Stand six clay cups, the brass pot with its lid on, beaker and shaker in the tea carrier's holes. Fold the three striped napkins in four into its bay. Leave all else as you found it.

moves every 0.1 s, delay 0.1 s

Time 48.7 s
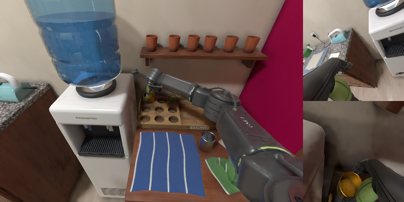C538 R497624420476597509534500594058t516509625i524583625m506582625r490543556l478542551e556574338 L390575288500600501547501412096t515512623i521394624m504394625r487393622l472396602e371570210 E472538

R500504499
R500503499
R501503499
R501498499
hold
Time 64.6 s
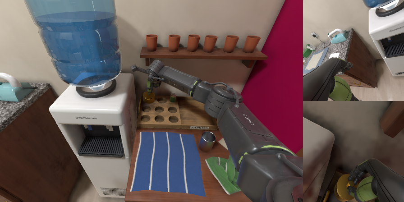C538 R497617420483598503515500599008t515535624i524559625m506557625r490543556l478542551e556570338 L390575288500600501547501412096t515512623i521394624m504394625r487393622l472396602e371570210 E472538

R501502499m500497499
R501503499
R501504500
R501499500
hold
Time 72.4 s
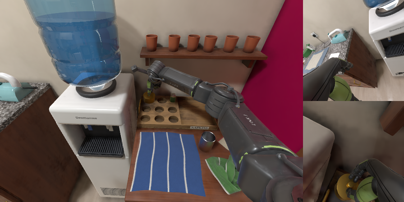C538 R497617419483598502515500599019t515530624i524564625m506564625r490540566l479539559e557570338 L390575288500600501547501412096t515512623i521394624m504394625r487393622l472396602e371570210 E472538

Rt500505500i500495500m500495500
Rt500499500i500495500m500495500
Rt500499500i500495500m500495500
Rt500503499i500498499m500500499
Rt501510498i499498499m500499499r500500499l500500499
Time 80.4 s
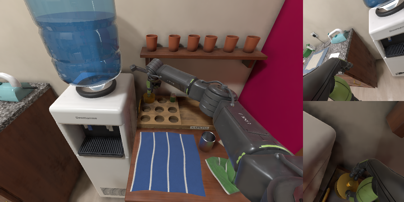C538 R497618420486599496515506599031t515524624i524570625m507570625r490540566l478540559e552569339 L390575288500600501547501412096t515512623i521394624m504394625r487393622l472396602e371570210 E472538

R501495499502500501500t500498500i500501500m500502500
R503492497503500502500t500498500i500502500l501499501
R504488495503500503500
R506486492503499504500t500496500i500503500m500503500
R509486487503499505500t500498500i500501500m500501500
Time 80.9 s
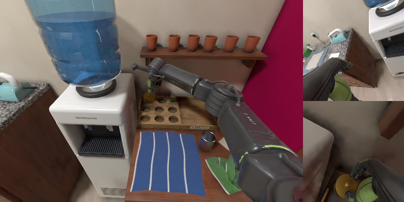C538 R498613418482598501514502599037t515521624i524573625m507573625r490540566l479539560e559568338 L390575288500600501547501412096t515512623i521394624m504394625r487393622l472396602e371570210 E472538

R512489482503500505500t500495500i500505500m500505500
R514492477502500505500t500499500i499501500m500501500
R516493475501500504500t500494500i499506500m500506500
R516494474500500504500t500499500i500501500m500501500
R516494474500500504500t500494500i500506500m500506500
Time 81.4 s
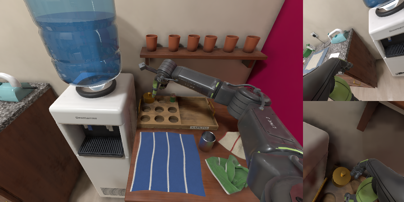C538 R505609407474597505514499599047t515516624i523578625m507578625r490540566l479539560e576569333 L390575288500600501547501412096t515512623i521394624m504394625r487393622l472396602e371570210 E472538

R518495474500499504500t500499500i500501500m500501500
R520496473500498503500t500494500i500506500m500506500
R522496472500498503500t500499500i500501500m500501500
R524498471499497502500t500495500i500505500m500505500
R526498471499497501500t500499500i500501500m499501500
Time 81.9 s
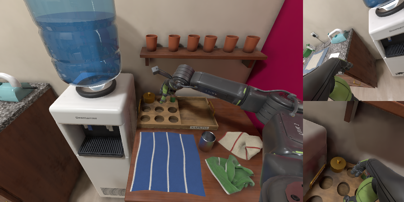C538 R516607392469595504511499599057t515511624i524583625m507583625r490540566l479539560e594567324 L390575288500600501547501412096t515512623i521394624m504394625r487393622l472396602e371570211 E472538

R527499471500497500500t500496500i500504500m499504500
R527499471500496500500t500499500i500501500m500501500
R526499471499496501500t500496500i500504500m500504500
R526499471499496501500t500499500i500501500m500501500
R527499471500497500500t500496500i500503500m500504500
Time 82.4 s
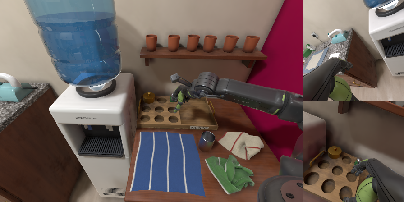C538 R530607377467595502505500600065t515507624i524587625m506587625r490540566l479539560e609560309 L390575288500600501547501412096t515512623i521394624m504394625r487393622l472396602e371570211 E472538

R527499470500497500500t500499500i500501500m500501500
R527499470500496501500t500496500i500504500m500503500
R527499471500496501500t501499500i500501500m500501500
R527499471500497501500t501496500i500503500m500503500
R526499471499497500500t500499500i500501500m500501500e514480459
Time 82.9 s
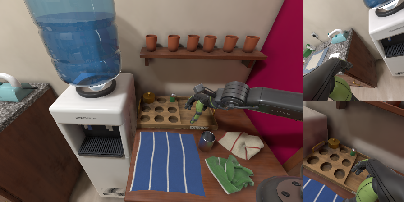C538 R545607362466594501499499600071t515504624i524590625m506590625r490540566l479539560e620549288 L390574288500600501547501412096t515512623i521394624m504394625r487393622l472396602e371570211 E472538

R525499471499496500500t500496500i500503500m500503500e510482460
R524501473500497501500t500499500i500501500m500501500
R521504476500498501500t500497500i500502500m500503500
R517508480500498500500
R512510485
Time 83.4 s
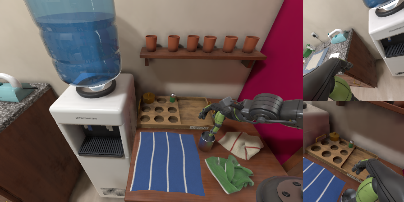C538 R557609348466594499494499600078t515500624i524593625m506594625r490540566l479539560e623540270 L390575288499600501547501412096t515512623i521394624m504394625r487393622l472396602e371570211 E472538

R507512490i500501500
R503511493
R502508496
R501504498
hold
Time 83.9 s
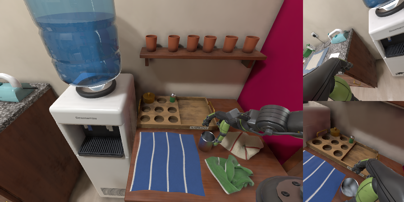C538 R559614345466594499493499600080t515499624i524594625m506594625r490540566l479539560e623539267 L390575288499600501547501412096t515512623i521394624m504394625r487393622l472396602e371570211 E472538

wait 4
R499500500
hold
R499499501
hold
hold
